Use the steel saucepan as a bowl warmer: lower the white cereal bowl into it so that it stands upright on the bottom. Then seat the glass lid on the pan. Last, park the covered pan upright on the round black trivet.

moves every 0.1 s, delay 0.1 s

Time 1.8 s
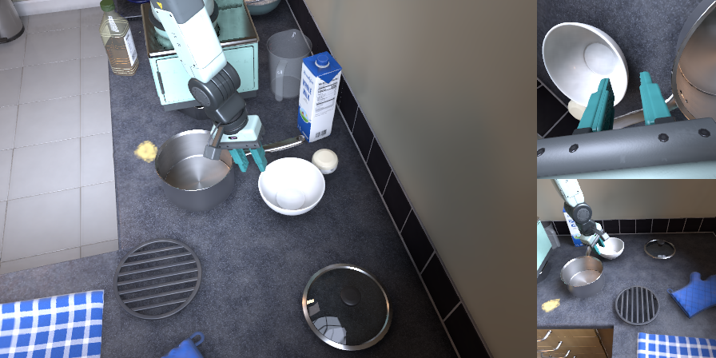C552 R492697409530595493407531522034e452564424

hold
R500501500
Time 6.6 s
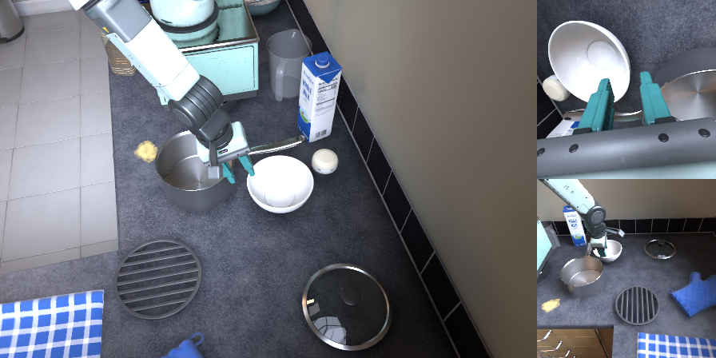C552 R486696401530595507407531478034e424576419

R501504500500500500500
hold
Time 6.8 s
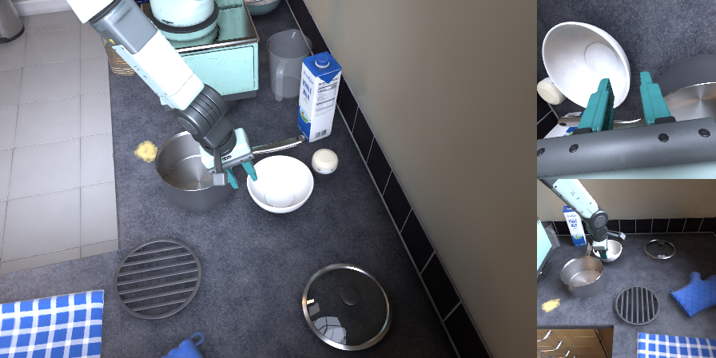C552 R487697401530595507407531478034e424576418

hold
R504513501
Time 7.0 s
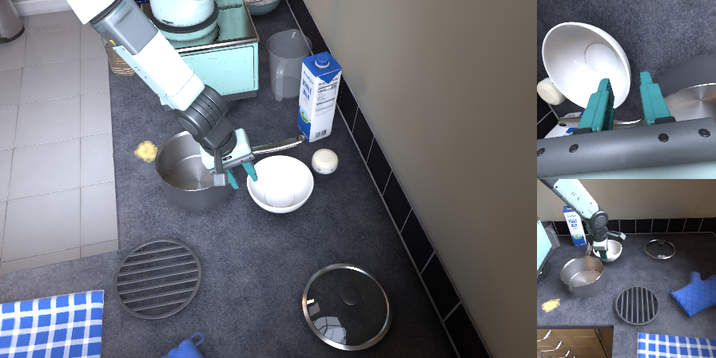C552 R487697401530595507407531478034e424576418

R508525502
R509527502
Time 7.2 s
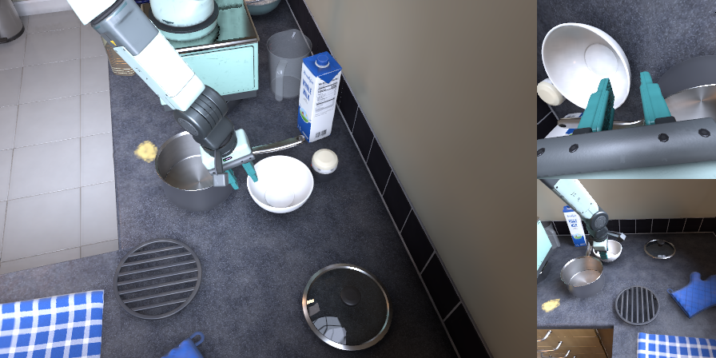C552 R488702401530595507407531478034e428579415

R507520501
R504511501
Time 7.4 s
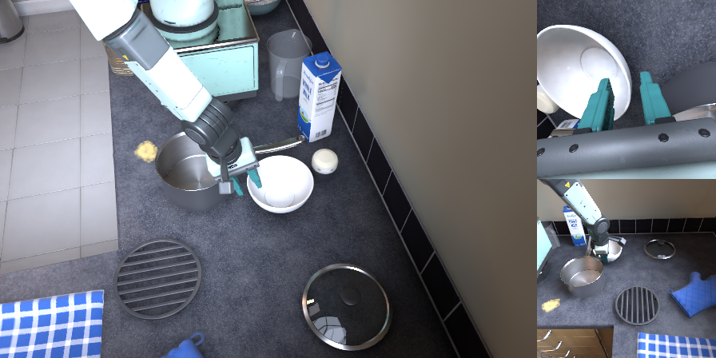C552 R490706401530595507407531478034e431582412

hold
hold
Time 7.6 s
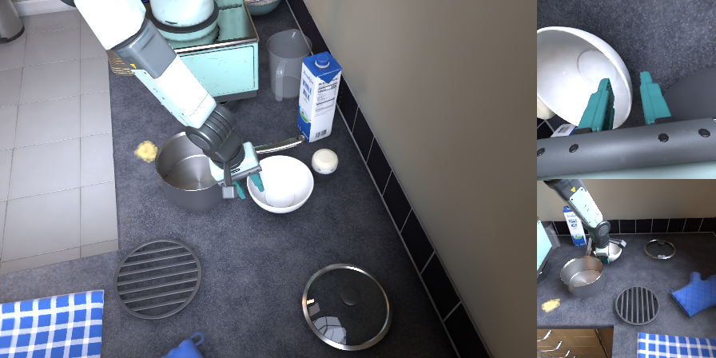C552 R490708401530595507407531478034e432583412

R500500500500500500466
hold
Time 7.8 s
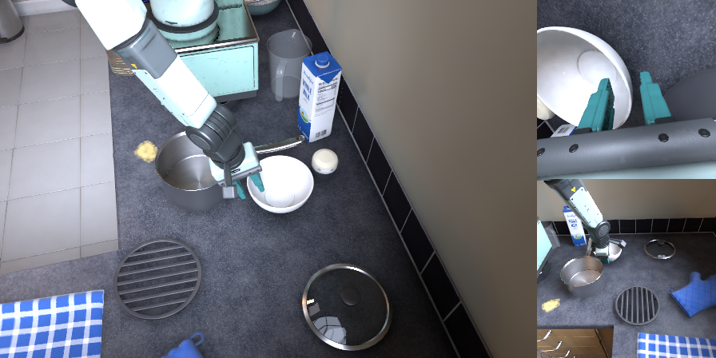C552 R490708401530595507407531478034e432583412

hold
hold
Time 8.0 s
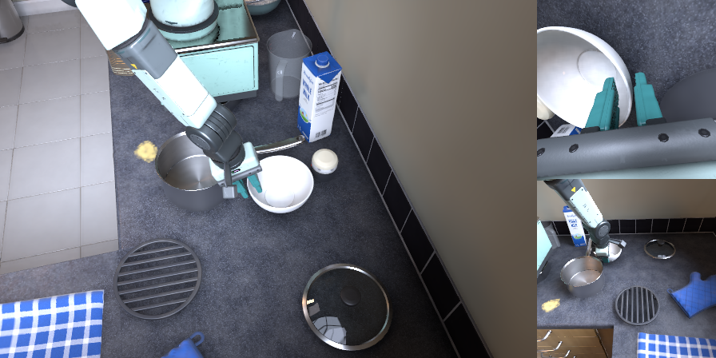C552 R490708401530595507407531478005e432583412

hold
hold
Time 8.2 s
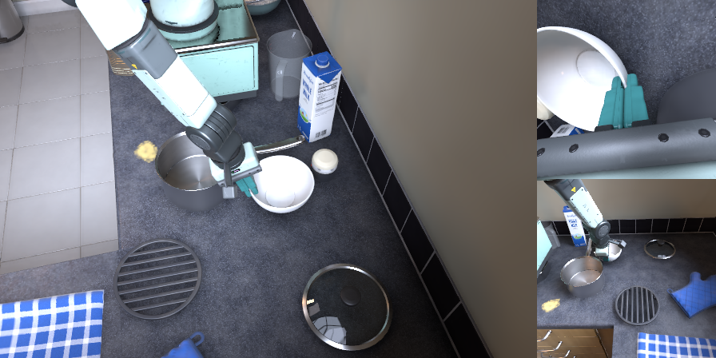C552 R490708401530595507407531478004e433583412

hold
hold
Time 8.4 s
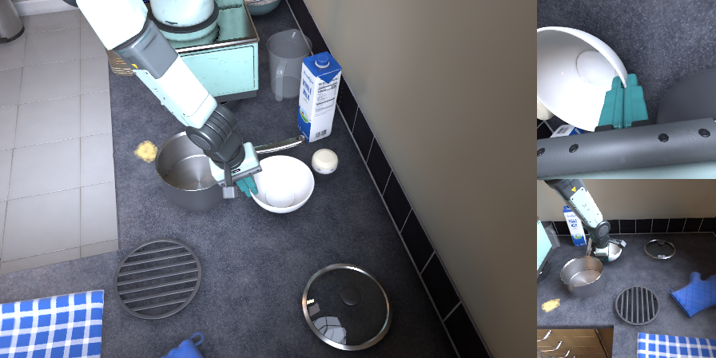C552 R490708401530595507407530478004e433582412

R501489493
R502477488
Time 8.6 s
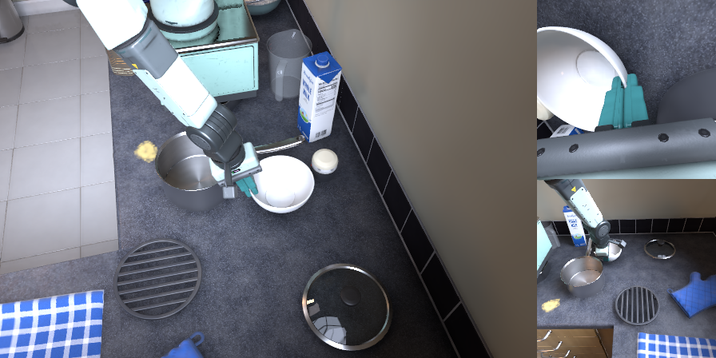C552 R490705399529595507407530478004e432582412

R497463493500501499500
R489453502500502499500
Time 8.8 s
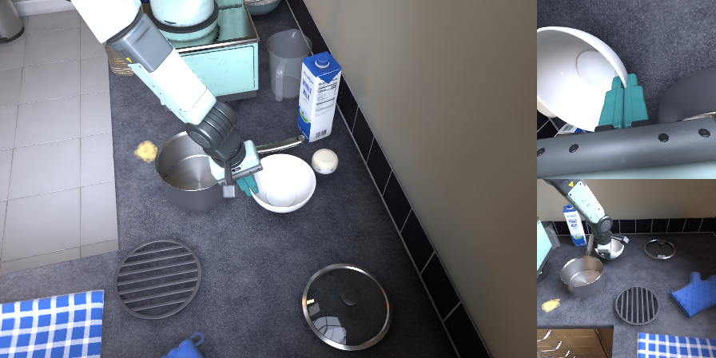C552 R489697399529595507407530479004e427578416

R475457509500504499500
R461466515500506499500
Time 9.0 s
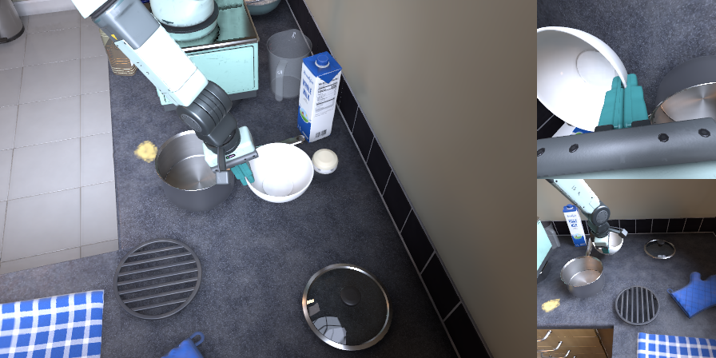C552 R485689400530595506407530481004e421571423

R454476518501507499500
R450480519501508499500
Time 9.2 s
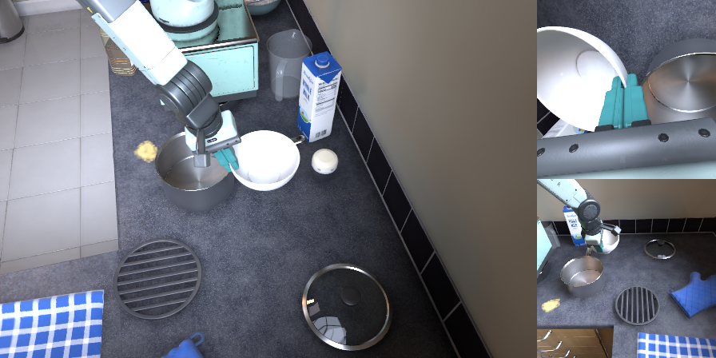C552 R473683405530595504406531487004e413567431

R449485519501508500500
R448489519500508500500
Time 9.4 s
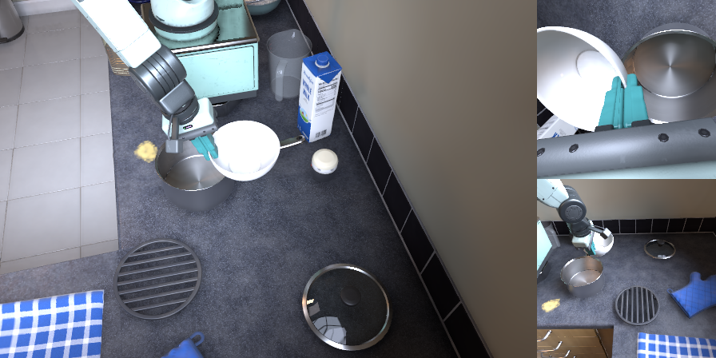C552 R462680409530595503405530493004e405563441

R450495518500507499500e471493540
R452499517500507499500e469500538
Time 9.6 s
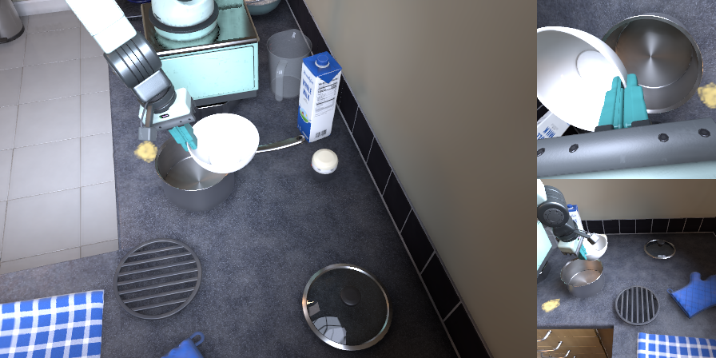C552 R453679412530595501405531497004e399561450

R463502513500505499500e471507529
R476503508500503500500e479507519
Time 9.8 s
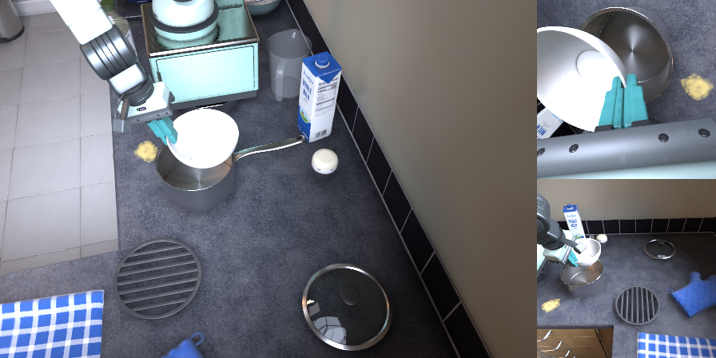C552 R444680416531595500405531501004e393562457

R487502504e489505509
Re496502504
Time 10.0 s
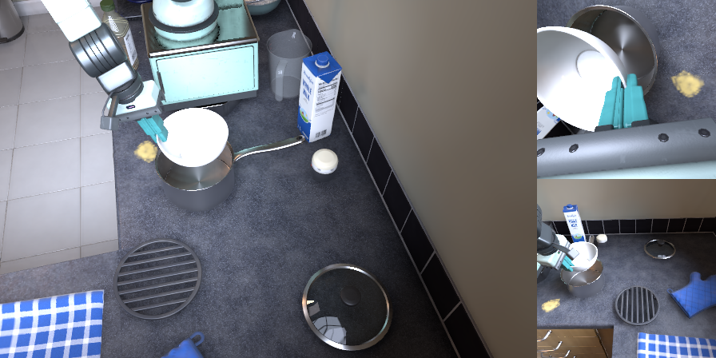C552 R442680416530595500405530502004e391563459

hold
hold
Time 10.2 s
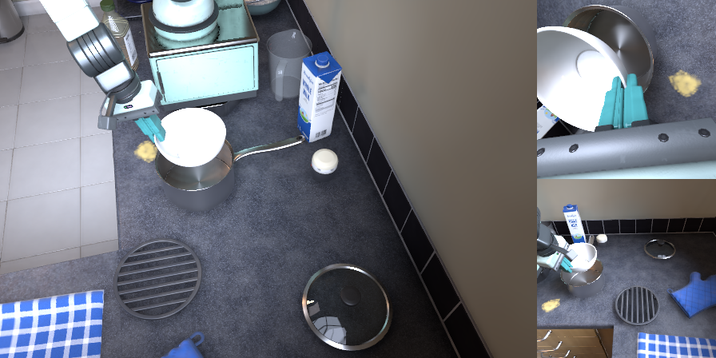C552 R441680416530595500405530502004e391563459

R501499500500500498500
R501500500500500499500
R501504500500500503500
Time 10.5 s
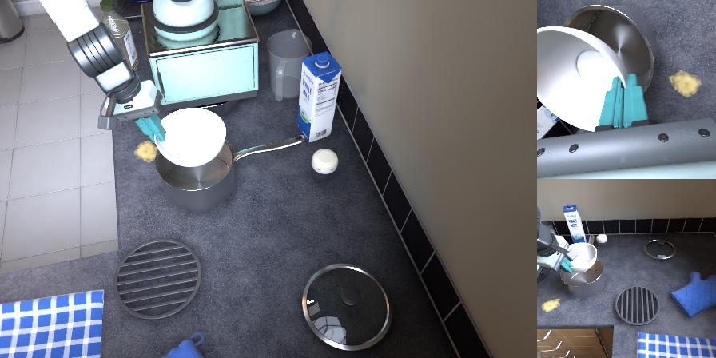C552 R442681416530595500405530502004e391563459

R501509500500500509500
R502513501500500513500
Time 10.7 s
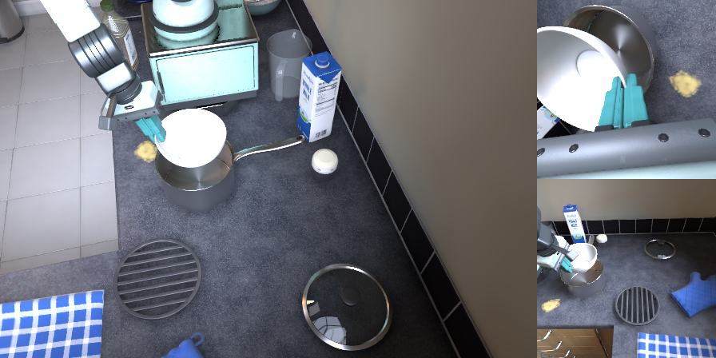C552 R442682416527596500404527502004e397560454

R502515501500500516500
R502519500501500515500
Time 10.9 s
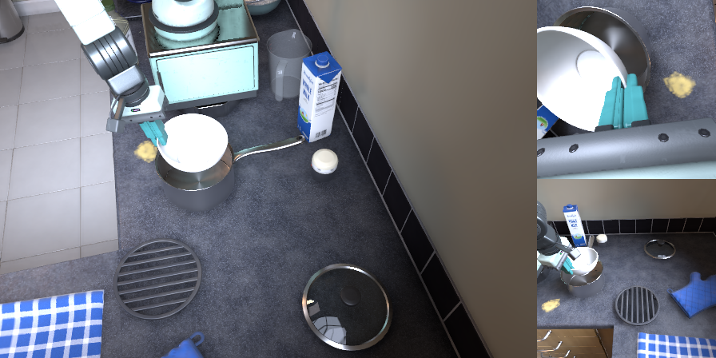C552 R442685416515599500401515502004e410556446

R502522500500500511500
R502525500500500507500
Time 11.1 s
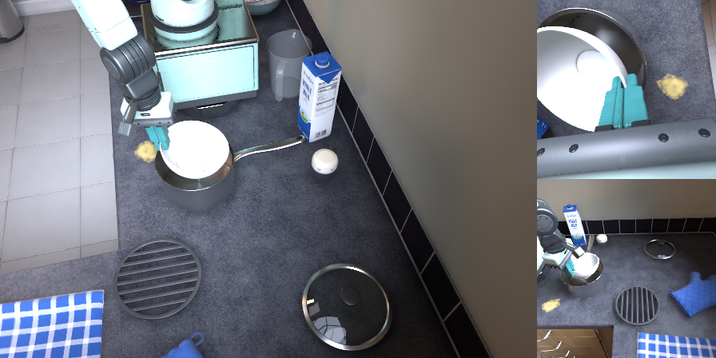C552 R442691416503600500400503502004e421556438

R501525500
R500521500
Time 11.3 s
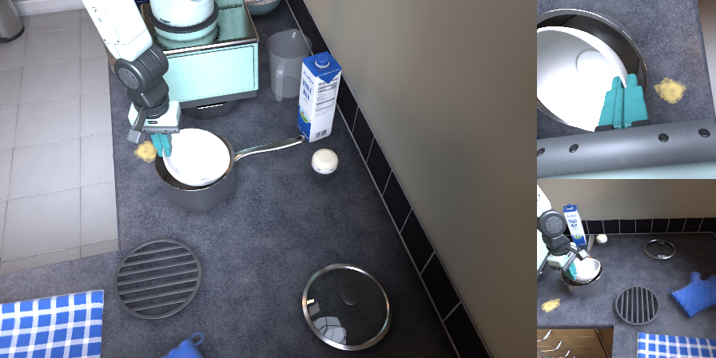C552 R442697416500600500400500502004e427559432

R500516501e512511484
R500512501e503510489
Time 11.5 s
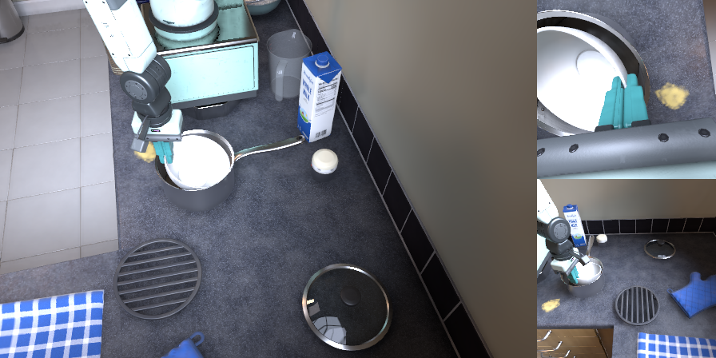C552 R442700416500600500400500502005e430561428

R500510502e497510491
R499507501e499508493
